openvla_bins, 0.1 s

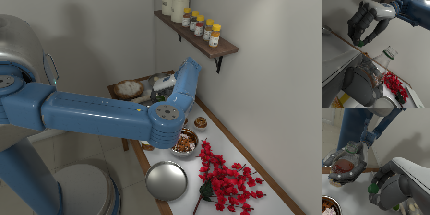R 8 -14 1141, -1 75 66, -96 -19 19, 26, tips 22 44 176, 33 94 178, 9 89 177, -14 61 79, -31 59 72. L -41 130 1055, 68 66 -33, -71 47 -52, 27, tips 24 -45 171, 29 -100 175, 5 -88 175, -17 -100 172, -40 -120 155. Camera 958, 0 -74 -67

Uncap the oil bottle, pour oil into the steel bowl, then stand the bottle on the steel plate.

128 142 141 128 132 131 21 128 128 128 128 128 128 128 128 128 128 128 128 128 128 128 128 128 128 128 128 128 22 128 128 128 128 128 128 128 128 128 128 128 128 128 128 128
